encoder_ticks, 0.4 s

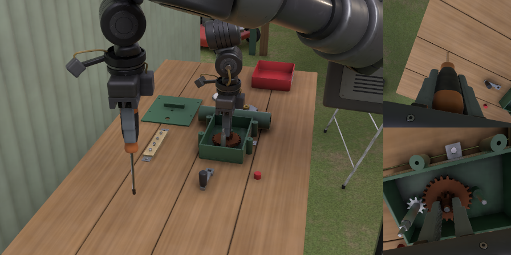R joints 87 7 -116 112 -66 -13 9, 393 -73 53, 0 0 -100, 8 -100 0, 18. L joints 131 53 -128 117 -76 19 -14, 451 390 292, 0 0 -100, 30 -95 0, 29. Torso joints 804. Base. Camera 98 1060 721, 29 -82 -49, -94 -33 -1
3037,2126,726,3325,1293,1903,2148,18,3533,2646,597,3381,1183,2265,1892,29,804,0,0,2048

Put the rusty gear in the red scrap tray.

3091,2135,764,3376,1264,1950,2190,0,3534,2646,597,3381,1183,2265,1892,0,804,0,0,2048
